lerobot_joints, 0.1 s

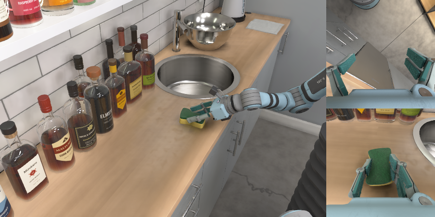R joints 2 30 114 -10 -76 -131, 447 -444 911, 63 -53 -57, -64 -77 1, 45. L joints 68 0 46 0 -114 0, 552 213 980, 0 0 -100, 0 100 0, 120. Torso joints 359. Camera 796 373 1601, -21 -77 -60, -96 26 0
{"right_j1.pos": 1.7, "right_j2.pos": 29.8, "right_j3.pos": 114.0, "right_j4.pos": -10.0, "right_j5.pos": -76.0, "right_j6.pos": -131.1, "right_grip.pos": 38, "left_j1.pos": 67.6, "left_j2.pos": 0.0, "left_j3.pos": 46.0, "left_j4.pos": -0.1, "left_j5.pos": -113.5, "left_j6.pos": 0.0, "left_grip.pos": 100, "t1.pos": 359.1}

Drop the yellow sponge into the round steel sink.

{"right_j1.pos": -1.9, "right_j2.pos": 32.5, "right_j3.pos": 116.8, "right_j4.pos": -8.7, "right_j5.pos": -75.7, "right_j6.pos": -127.9, "right_grip.pos": 36, "left_j1.pos": 67.5, "left_j2.pos": -0.2, "left_j3.pos": 46.4, "left_j4.pos": -0.2, "left_j5.pos": -113.9, "left_j6.pos": 0.1, "left_grip.pos": 100, "t1.pos": 359.0}
